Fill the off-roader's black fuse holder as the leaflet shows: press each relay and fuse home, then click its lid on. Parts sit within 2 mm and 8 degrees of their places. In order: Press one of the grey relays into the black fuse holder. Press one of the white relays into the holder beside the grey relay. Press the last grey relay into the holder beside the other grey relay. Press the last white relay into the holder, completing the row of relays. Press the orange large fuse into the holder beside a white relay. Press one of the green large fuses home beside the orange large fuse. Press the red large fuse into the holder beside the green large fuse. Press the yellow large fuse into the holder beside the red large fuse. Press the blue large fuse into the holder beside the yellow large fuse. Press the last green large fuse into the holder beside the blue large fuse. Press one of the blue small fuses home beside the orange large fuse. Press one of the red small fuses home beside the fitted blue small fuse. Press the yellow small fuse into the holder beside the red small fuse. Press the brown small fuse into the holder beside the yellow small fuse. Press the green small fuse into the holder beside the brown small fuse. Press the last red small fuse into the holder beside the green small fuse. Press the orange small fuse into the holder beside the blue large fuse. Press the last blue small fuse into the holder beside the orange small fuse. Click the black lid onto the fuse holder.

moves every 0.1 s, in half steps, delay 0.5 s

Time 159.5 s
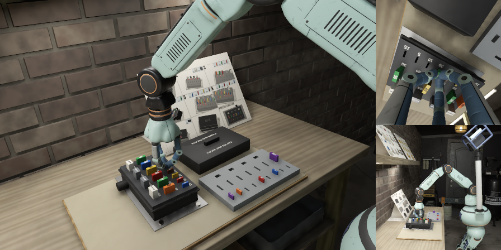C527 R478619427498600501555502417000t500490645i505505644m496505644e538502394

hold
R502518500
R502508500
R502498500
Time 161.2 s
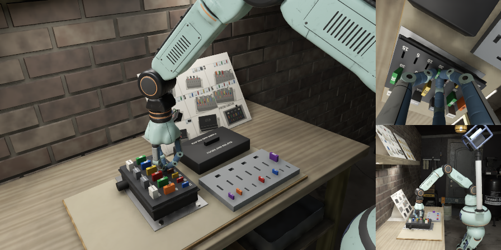C527 R478620427498600501555502417005t500488646i507507645m494507645e538503394

R552466493498524500500t500499501i502500501m497501501
R580476490498540500500t500498501i504501501m495501501
R596488486499556502500t500498501
R599498485499564502500i503501501m496500501
R594500487498566500500t500499501i502500501
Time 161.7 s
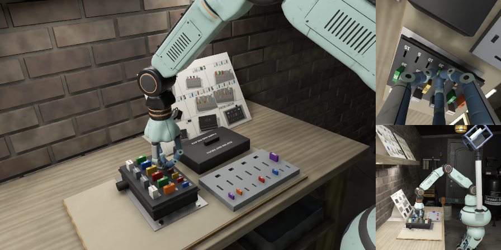C527 R478616427498600501555502416006t500487645i508507645m493507645e540499393

R590500488498566500500i502500501
R586500489499566502500
R588502488499568502500
R586504489500566500500
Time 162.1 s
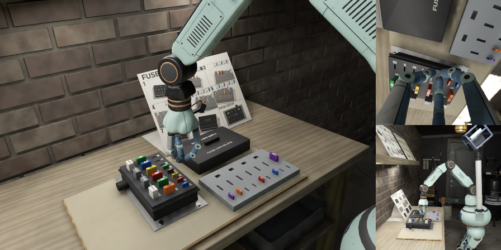C527 R493612425497600501529502404012t500486646i511507645m489508646e549490391

R588512488500564500500
R590520488500562502500
R581528488500554502500
R565536490502540500500
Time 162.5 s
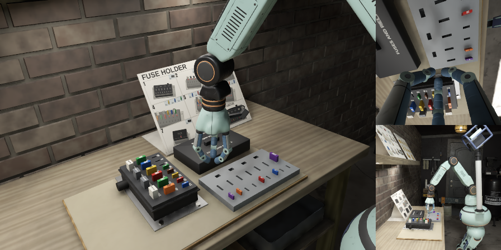C527 R516612422495600502472501404015t500485647i513508646m487508646e562480389

R542538494500526498500
R520532497500514500500
R508520500500506500500
R502508500
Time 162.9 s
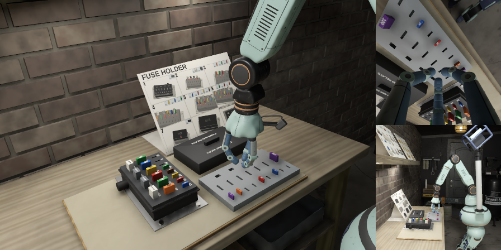C527 R533615419495600504434500425015t500485647i513508646m487508646e568477389

R500502500
hold
hold
R500512502t500497500i502501500m497501500
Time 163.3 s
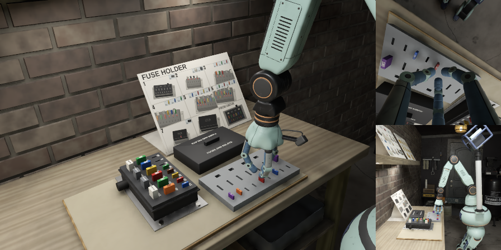C527 R544623418495600506419500442015t500485647i513508646m487508646e568480393

R502522501
R502524501t500498500i502501500m498501500
R500518500
R500510500
